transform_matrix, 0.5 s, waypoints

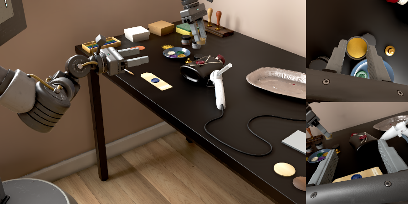R 494 212 123, 83 56 0, 56 -83 0, 70. L 668 532 79, 33 -18 -93, -47 -88 0, 35. Camera 762 -927 614, -17 85 -50, 98 19 -2
right matrix: -0.002 0.560 0.828 0.494 -0.003 -0.828 0.560 0.212 1.000 -0.002 0.004 0.123; gripper: 0.070
left matrix: 0.816 -0.474 0.330 0.668 -0.438 -0.881 -0.180 0.532 0.376 0.002 -0.927 0.079; gripper: 0.035

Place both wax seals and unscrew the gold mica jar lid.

right matrix: 0.001 0.563 0.826 0.494 -0.006 -0.826 0.563 0.213 1.000 -0.005 0.003 0.122
left matrix: 0.830 -0.442 0.341 0.681 -0.411 -0.897 -0.163 0.567 0.378 -0.005 -0.926 0.032; gripper: 0.030
